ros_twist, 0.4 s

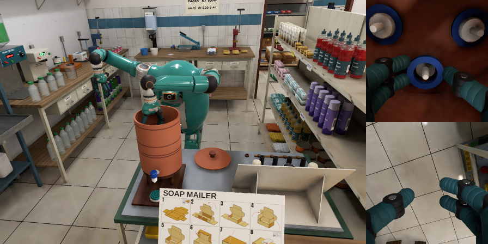R 291 -394 1110, 0 0 -100, 2 100 0, 28, tips 0 -23 145, 12 22 146, -12 22 147. L 541 92 1087, 1 -1 -100, 86 -52 1, 35, tips 0 26 145, 12 -26 147, -12 -27 146. Base. Camera 1433 622 1666, -81 -34 -47, -36 93 -4

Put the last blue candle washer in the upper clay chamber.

right_twist: {linear: {x: 0.000, y: 0.000, z: 0.000}, angular: {x: 0.00, y: 0.00, z: 0.00}}
right_gripper: {position: 0.028}
right_thumb: {thumb_x: 0.000, thumb_y: 0.000, thumb_z: 0.000}
right_index: {index_x: 0.000, index_y: 0.000, index_z: 0.000}
right_middle: {middle_x: 0.000, middle_y: 0.000, middle_z: 0.000}
left_twist: {linear: {x: 0.001, y: -0.001, z: -0.025}, angular: {x: 0.00, y: 0.00, z: 0.00}}
left_gripper: {position: 0.021}
left_thumb: {thumb_x: 0.000, thumb_y: 0.000, thumb_z: 0.000}
left_index: {index_x: 0.000, index_y: 0.000, index_z: 0.000}
left_middle: {middle_x: 0.000, middle_y: 0.000, middle_z: 0.000}
cmd_vel: {linear: {x: 0.000, y: 0.000}, angular: {z: 0.000}}
